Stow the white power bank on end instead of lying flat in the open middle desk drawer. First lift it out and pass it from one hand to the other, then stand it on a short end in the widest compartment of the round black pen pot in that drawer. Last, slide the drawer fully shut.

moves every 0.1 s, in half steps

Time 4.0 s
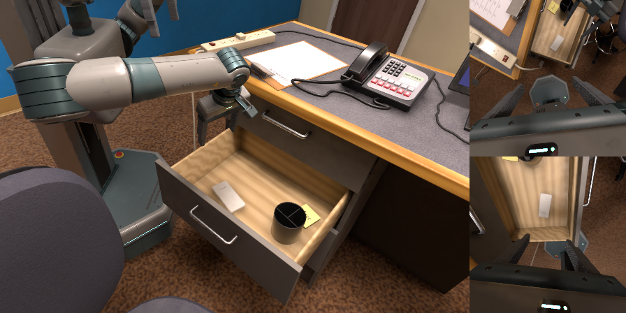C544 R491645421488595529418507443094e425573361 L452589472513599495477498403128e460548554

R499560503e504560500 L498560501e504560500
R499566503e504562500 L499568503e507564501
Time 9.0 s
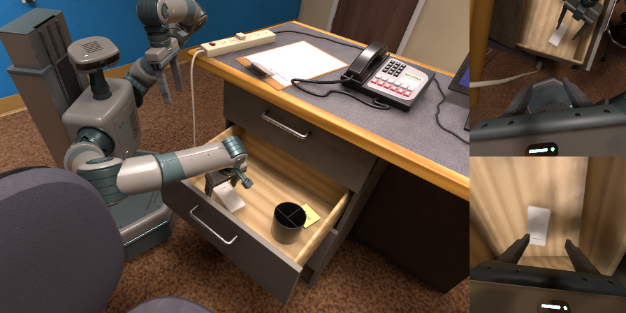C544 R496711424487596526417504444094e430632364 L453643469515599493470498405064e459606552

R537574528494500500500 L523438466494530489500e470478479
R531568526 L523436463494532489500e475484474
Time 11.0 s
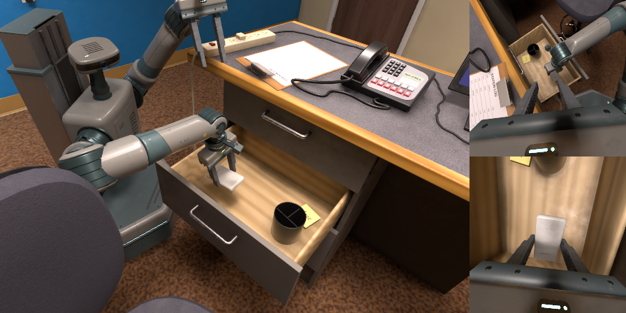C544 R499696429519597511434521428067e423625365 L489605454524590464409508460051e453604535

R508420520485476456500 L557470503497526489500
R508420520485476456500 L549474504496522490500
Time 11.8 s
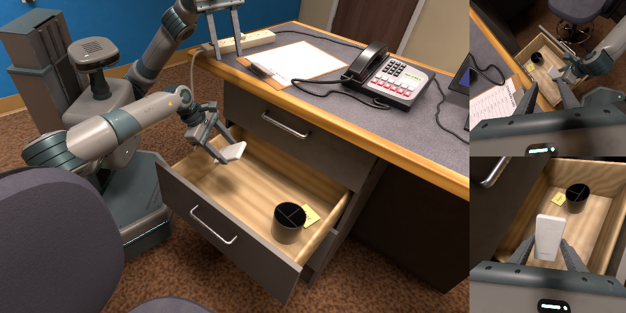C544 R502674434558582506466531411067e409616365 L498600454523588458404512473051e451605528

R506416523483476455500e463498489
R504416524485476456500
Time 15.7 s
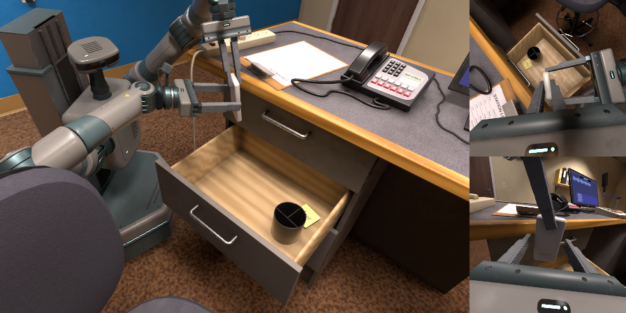C544 R504627447595514529529501404094e395621356 L503617446521591465404511473016e458611525

hold
R494498503
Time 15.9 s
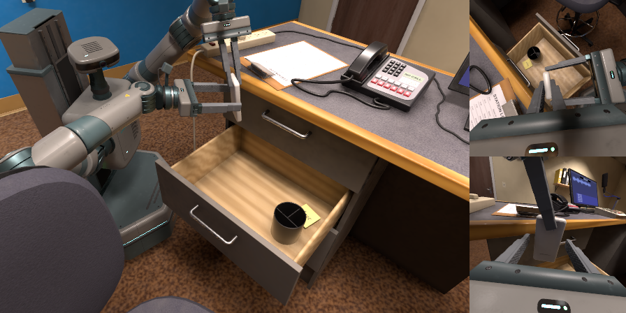C544 R504627447595513529529500404094e395621356 L503617446521592465404511473015e458611525

R477496497
R460496489
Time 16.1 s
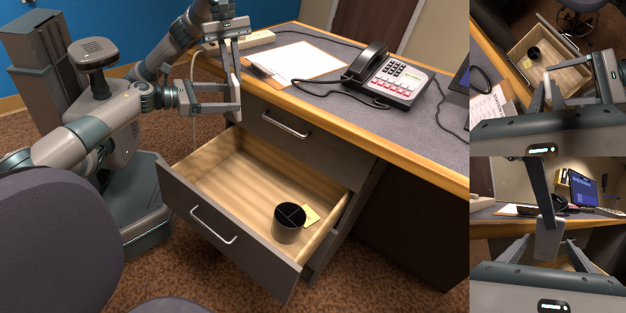C544 R503627447595513529529500404094e395621356 L503617446520592465404511473015e458611525

R449508474501504504500 L494492503499498499500
R455526460500510508500 L492488503496494499500
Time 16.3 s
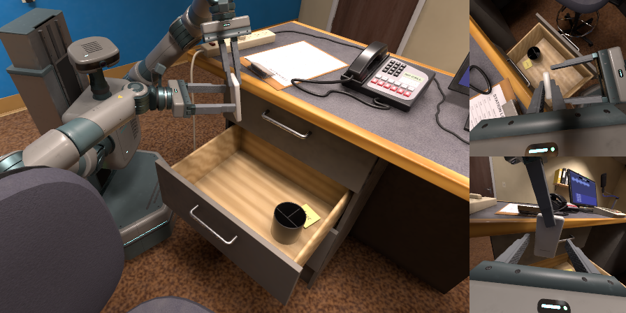C544 R499628445595514528529501404094e392622354 L503617446521591465404511473015e458611525

R483558446500520517500 L489480506494490497500
R516586436500528523500e508506497 L484476507492486497500
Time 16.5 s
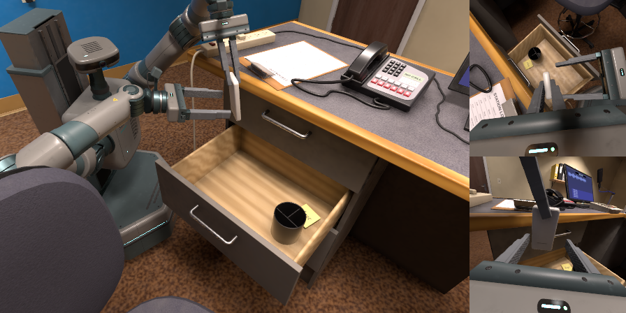C544 R497630442595516525526502403094e389623353 L502616446522591465405512471015e458611526

R541606431500532525500e534502506 L480472508492482497500
R553616428500534528528e548498511 L477468508489480497500
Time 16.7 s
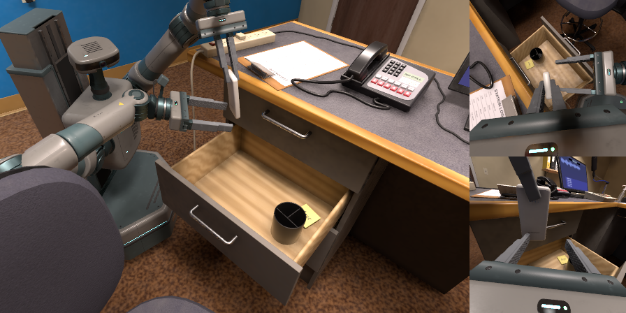C544 R501641435596525516515504401094e390624353 L501613446525590463407512465015e458610528

R555618425500536528500e554494517 L475464508487476496500
R554618427500536528500e559492520 L470458510487474496500
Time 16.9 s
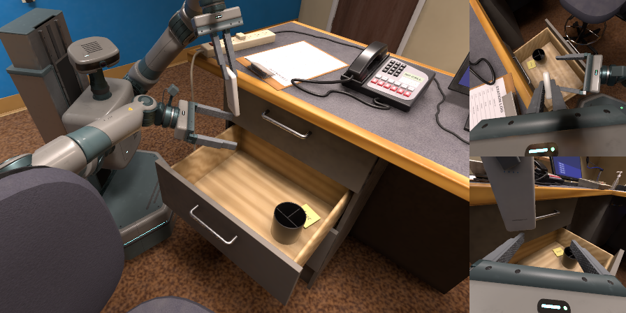C544 R505650429595532507506505400122e394624354 L499611447529588462410512459016e457608531

R557618427500536528500e565492526 L466452511483470497500
R555618428500536528500e569494527 L465448510483466494500
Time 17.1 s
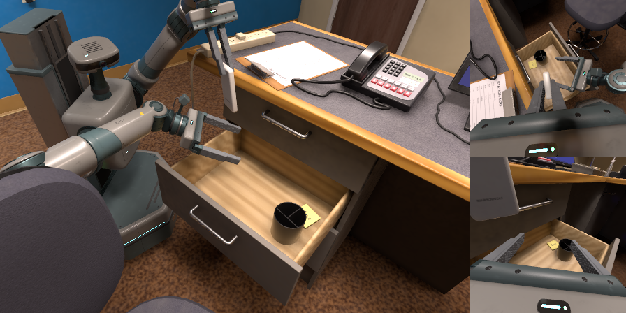C544 R510659424592539498496505400122e399623355 L497608447532586461413511452016e455606533

R555618428500536528500e573496529 L462446513482462493500
R554616429498536527500e578500530 L459440515480460494500
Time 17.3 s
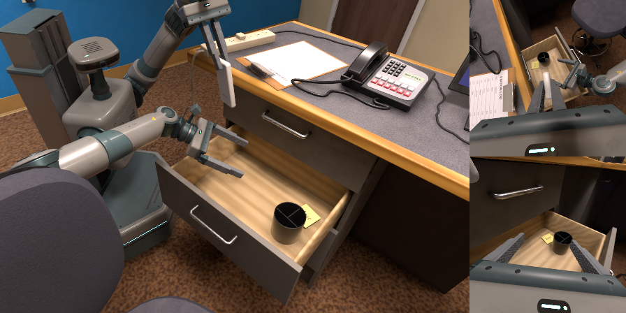C544 R514668418588546490486504401122e404623357 L494604448538584461419510442015e453604535

R551610432498534527500e578502530 L458440514480460494500
R547602437499532524500 L459442515480462494500
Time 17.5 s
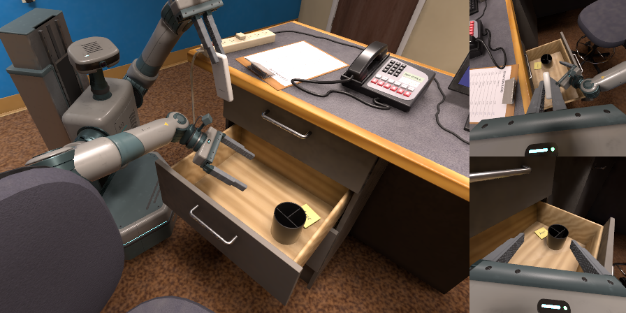C544 R518677413584552482477503403122e410623360 L491599449543581461426507434015e450601537

R538582451500524520500 L467454513484470496500
R526560463500518514500 L475466508487478496500
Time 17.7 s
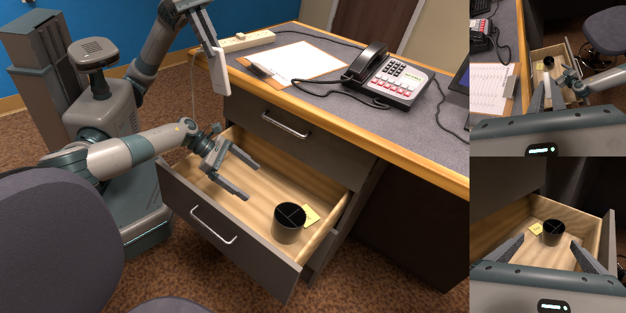C544 R522684409579556476471501404122e415623362 L488596450547579461432505427015e447599539

R514534480500510508500 L484478507
L490488504496492499500
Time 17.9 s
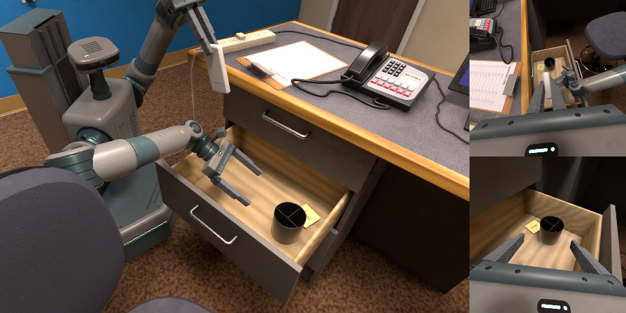C544 R523687407577558474468501405122e417623363 L487594450549578461434504425015e445598539

L496492504
hold
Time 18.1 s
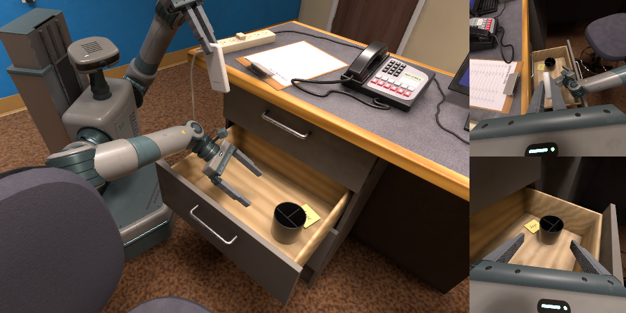C544 R523687407577558474468501405122e418623363 L487594450550578462435504424015e445598539

hold
hold
R527520487
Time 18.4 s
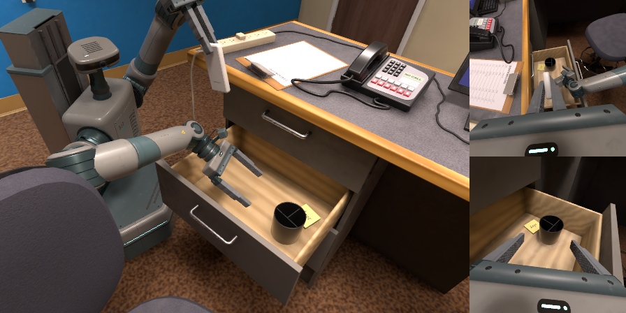C544 R523687407577558474468501405122e418623363 L487594450550578462435504424015e445598539

R557544472
R585568455
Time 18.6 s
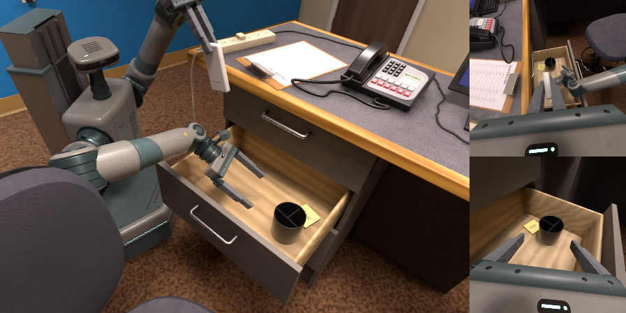C544 R526689405577558474468500405122e420625363 L487594450550578462435504424015e445598539

R599580449
R596578452500500500500
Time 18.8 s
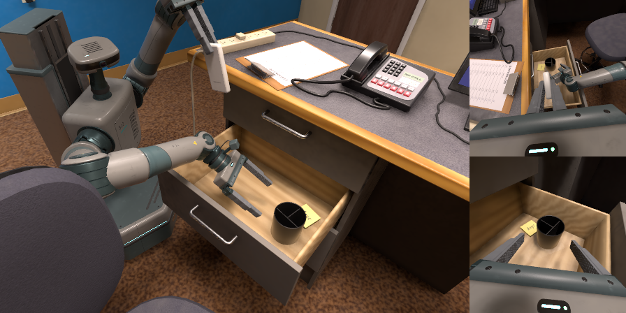C544 R533695402577559474468500405122e424629363 L487594450550578462435504424015e445598539

R591572458
R585564466e559552506
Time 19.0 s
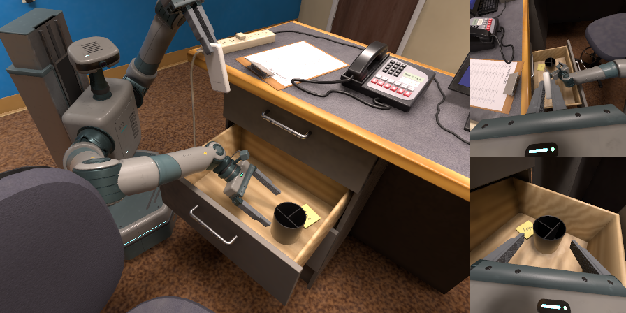C544 R541701398576559474467500405122e429632363 L487594450550578462435504424015e445598539

R581560471e558550507
R571554475e551546509
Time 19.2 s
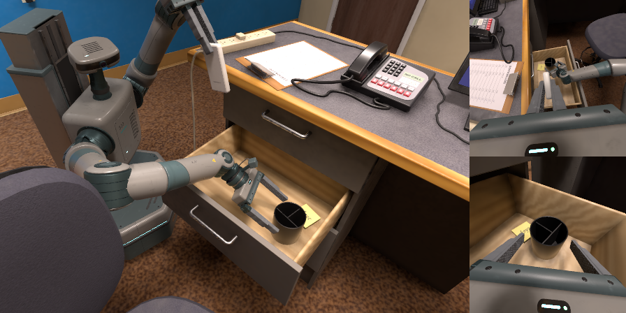C544 R547706395576559474467500405122e434636363 L487594450550578462435504424015e444598539

R558544482e544538510
R538526487
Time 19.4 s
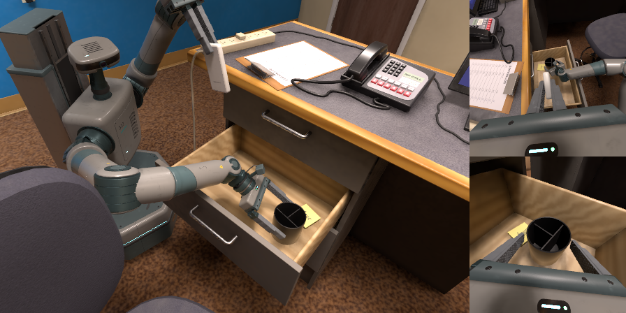C544 R552711393576559474467500405122e437639364 L487594450550578462435504424015e445598539

R520512494
hold
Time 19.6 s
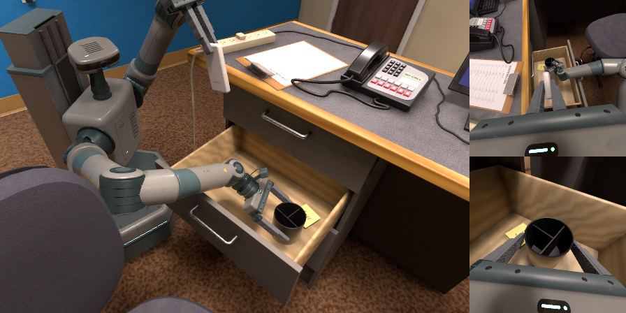C544 R555712393577559474467500405122e439641365 L487594450550578462435504424015e444598539

hold
hold
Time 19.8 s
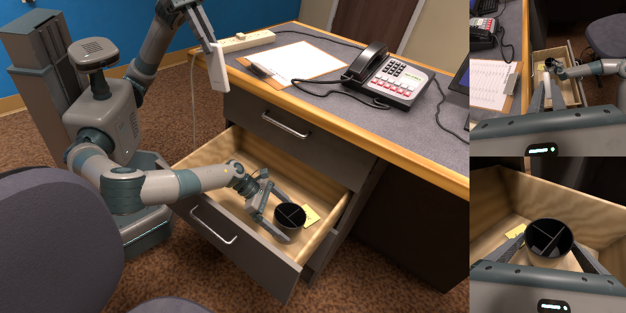C544 R555712393577559474468500405122e439641365 L487594450550578462435504424015e444598539

R499498501500500500496
hold
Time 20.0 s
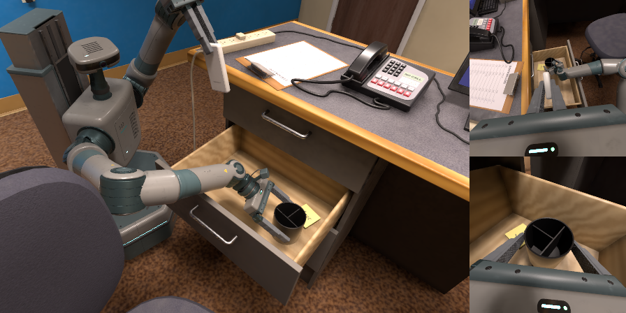C544 R555713393577559474468501405118e439641365 L487594450550578462435504424015e444598539

hold
R499496501500500500496
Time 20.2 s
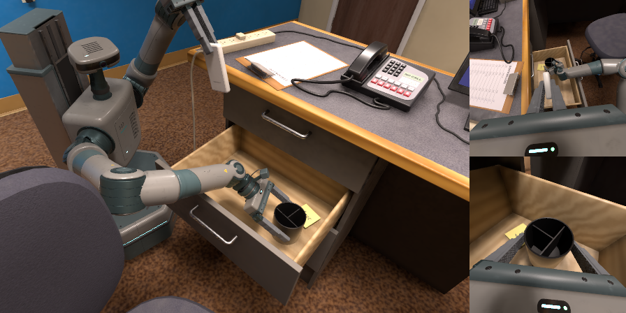C544 R555713393577559474468501405114e439641365 L487594450550578462435504424015e444598539

hold
R499496501500500500496
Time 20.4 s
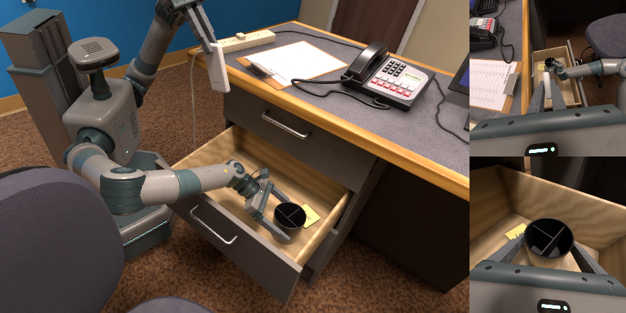C544 R555713393577559474468501405110e439641365 L487594450550578462435504424015e444598539

hold
R499498501500500500496
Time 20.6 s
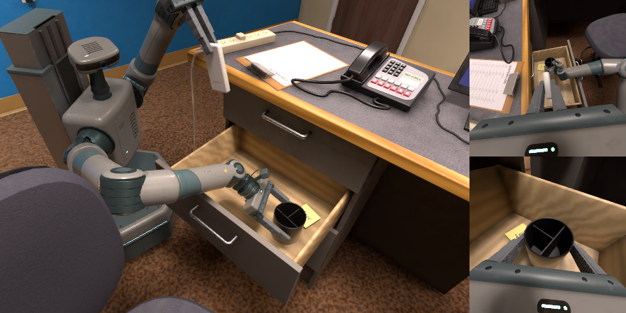C544 R555713393577559474468501405106e439641365 L487594450550578462435504424015e444598539

hold
R499498501500500500496
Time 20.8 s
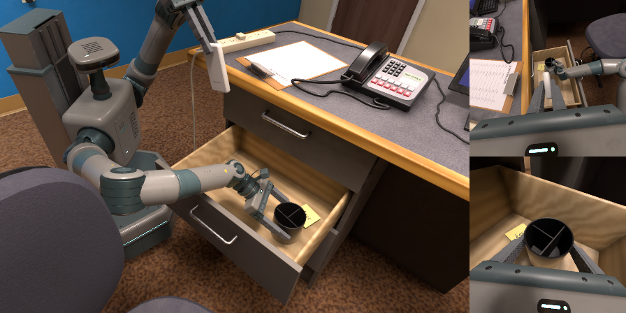C544 R555713393577559474468501405102e439641365 L487594450550578462435504424015e444598539

hold
R499496501500500500496
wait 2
R499492501
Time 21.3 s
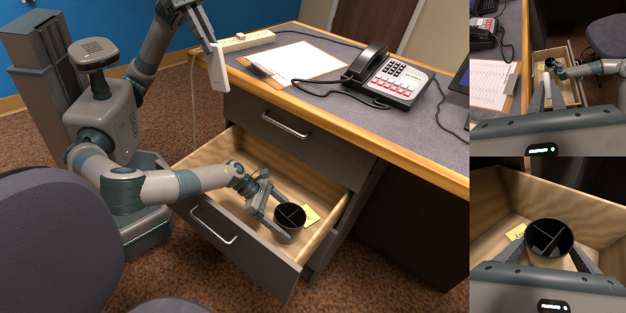C544 R555713393577559474468501405102e439641365 L487594450550578462435504424015e444598539

R494472506
R484446513499498499500
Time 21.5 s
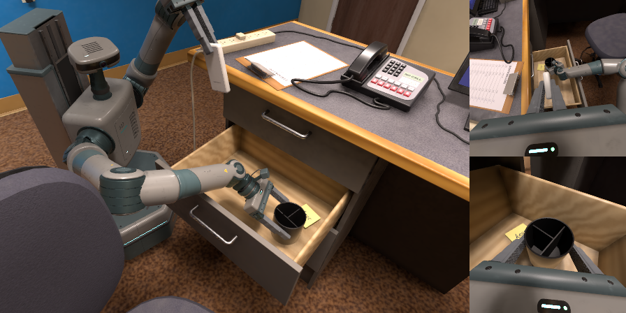C544 R555712393576559474468501405102e439640365 L487594450550578462435504424015e444598539

R459426532499494499500
R432414551499490499500
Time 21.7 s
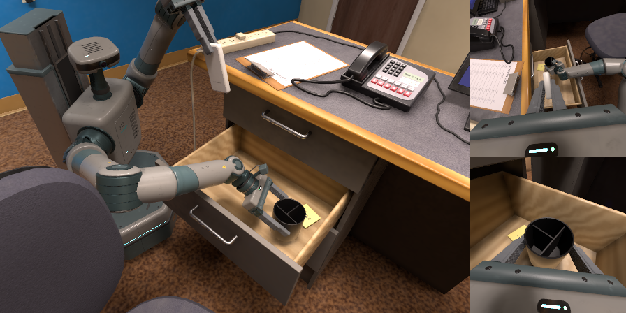C544 R553707394577559475468501405102e436638365 L487594450550578462435504424015e444598539

R411412566500488500500
R399412575499488501500
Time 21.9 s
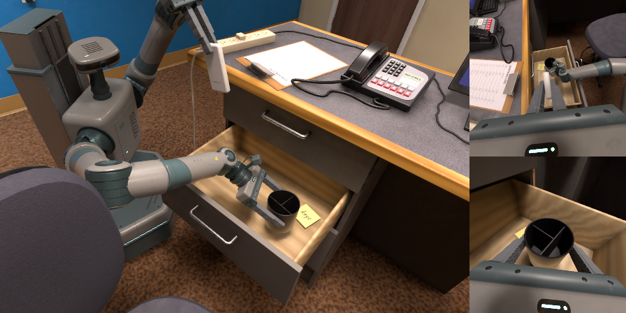C544 R547701399578558477471501404102e432633364 L487594450550578462435504424015e444598539

R395412579499488501500
R392412579499488501500e434450496
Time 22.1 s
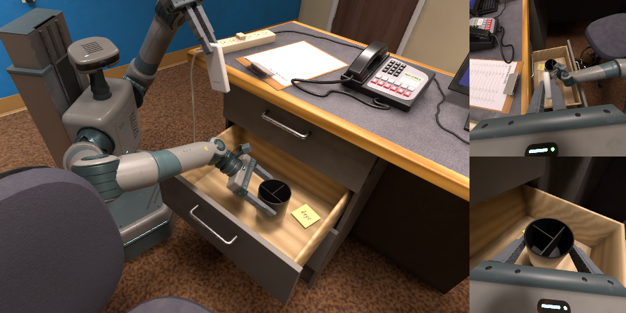C544 R539694404579558479474500403102e426629364 L487594450550578462435504424015e444598539

R392414579500486500500e432452497
R392414579500486500500e431454501
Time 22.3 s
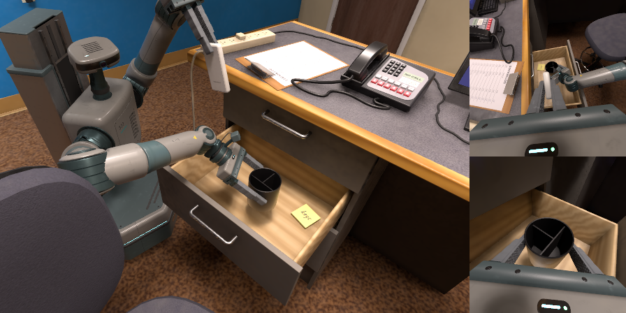C544 R531688410579558482478500402102e421625364 L487594450550578462435504424015e445598539

R392414579500486500500e429450505
R391412580500486500500e429450511
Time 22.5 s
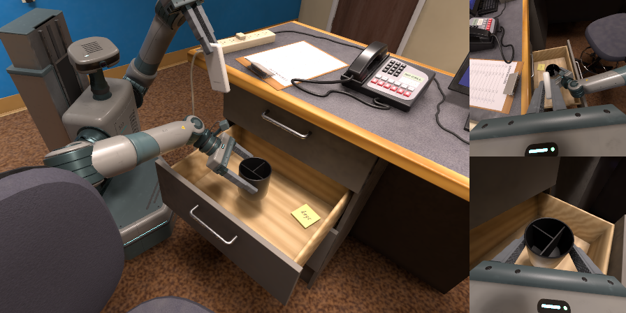C544 R523681416580558485481500402102e416621364 L487594450550578462435504424015e445598539

R392412579500486500500e429450514
R392412579499486501500e429452517
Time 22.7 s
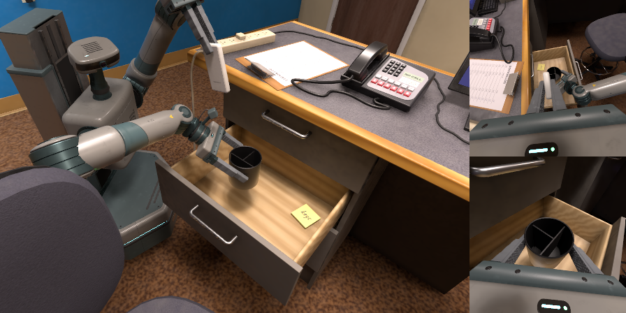C544 R515675422580558488485500401102e410617365 L487594450550578462435504424015e445598539

R392414579500486503500e429454520
R394412580500486500500e429456520
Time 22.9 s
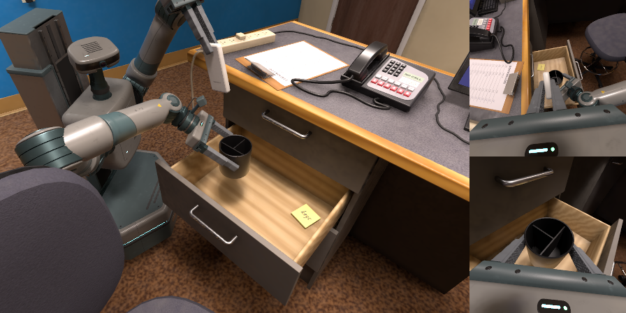C544 R507668428581558491489500401102e404614366 L487594450550578462435504424015e445598539

R396414577500488500500e431460521
R404420570500488500500e436464521
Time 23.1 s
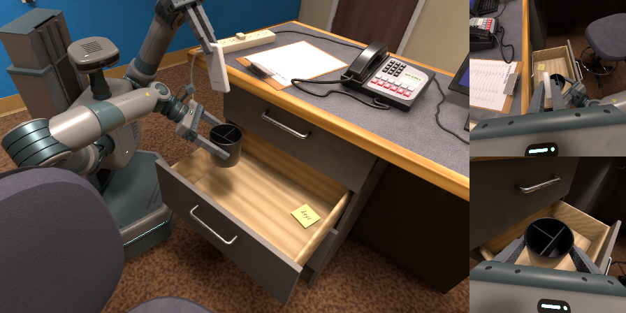C544 R499662434581558494492500400102e399610368 L487594450550578462435504424015e445598539

R421432559500490500500e448472518
R439446546500492500500
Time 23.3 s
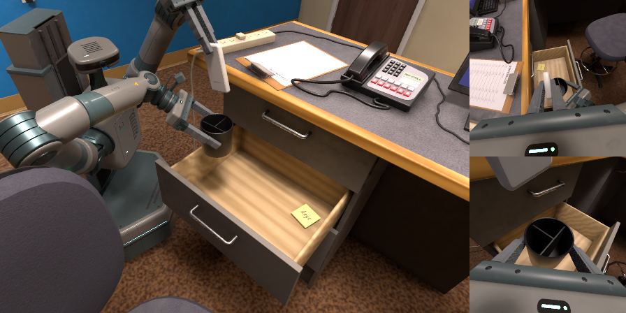C544 R492656439581558496495500400102e394608369 L487594450550578462435504424015e445598539

R462466530
hold
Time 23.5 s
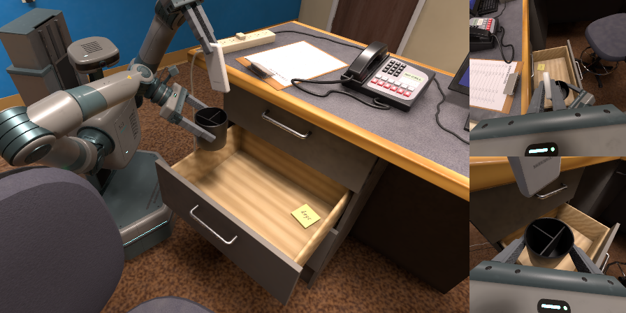C544 R489653441581558497496500400102e392606370 L487594450550578462435504424015e445598539

R490490507
hold
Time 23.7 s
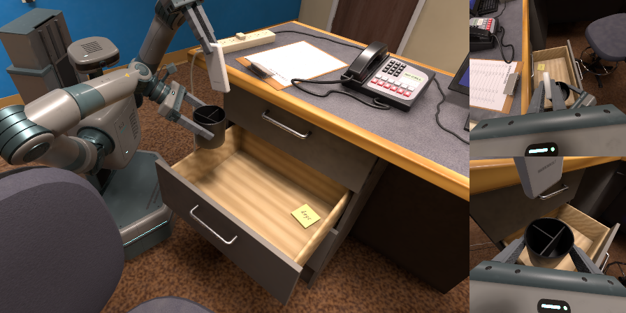C544 R488652442581558498497500400102e391606371 L487594450550578462435504424015e445598539

R497496503
hold
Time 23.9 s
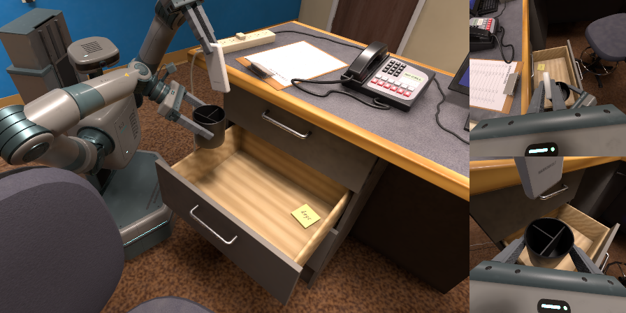C544 R488652442581558498497500400102e391606371 L487594450550578462435504424015e445598539

L493500499
L476512482496492499500
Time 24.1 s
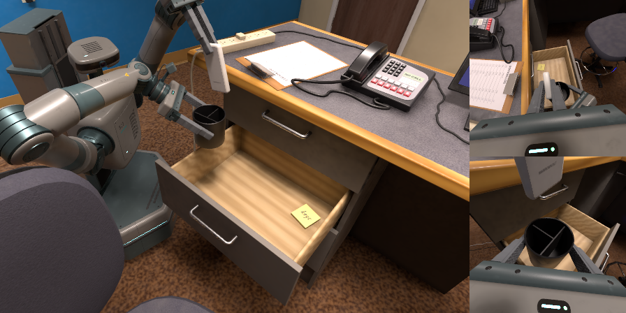C544 R488652442581558498497500400102e391606371 L487594450550578462435504424015e445598539

L455528463492484497500
L438542446490478496500
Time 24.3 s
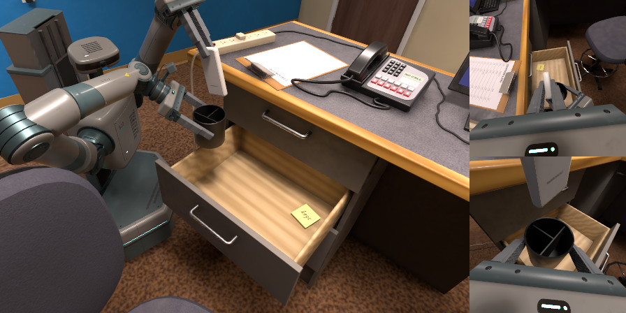C544 R488652442581558498497500400102e391606371 L484597447552577462439503421015e444597539

L432550443489476497500e476490484
L445552456492480497500e483494489
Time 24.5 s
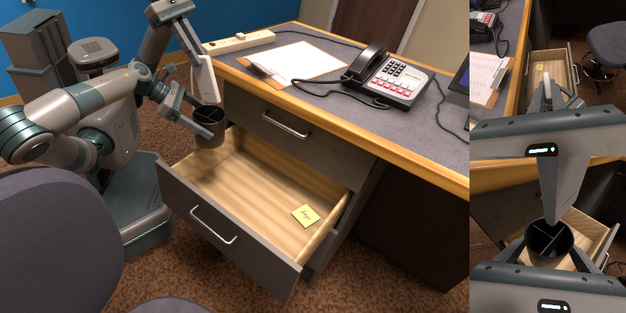C544 R488652442581558498497500400102e391606371 L479601442555575464444501417015e443597538

L465548473e496498499
L482532490497494500500
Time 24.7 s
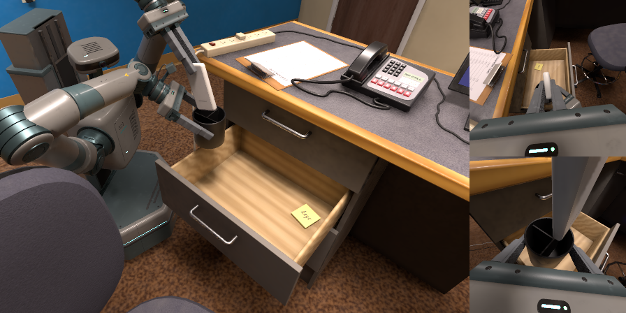C544 R488652442581558498497500400102e391606371 L476605440557574465447501415015e441596537

hold
L496504501
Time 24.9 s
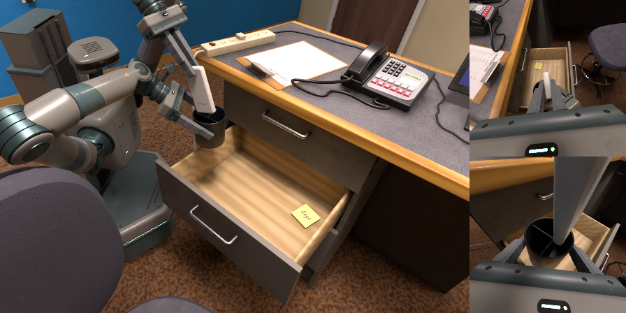C544 R488652442581558498497500400102e391606371 L476606440557575465448500415015e442596538

hold
hold
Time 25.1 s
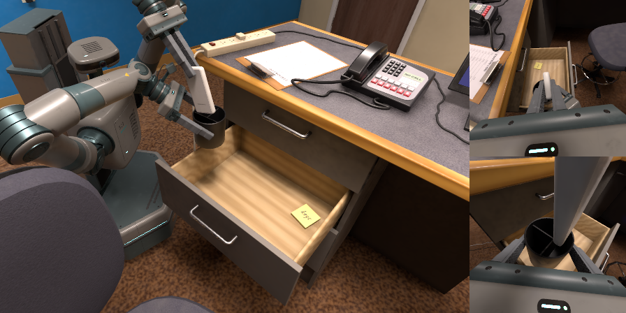C544 R488652442581558498497500400102e391606371 L476606440557575465448500415015e442596538

hold
L500514503499502499500
L503530503500506500500
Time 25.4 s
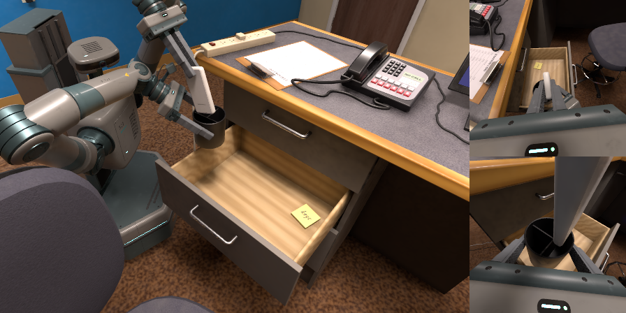C544 R488652442581558498497500400102e391606371 L476606439557575465447500415015e442596538

L506536506503506506500
L510534507508506514500
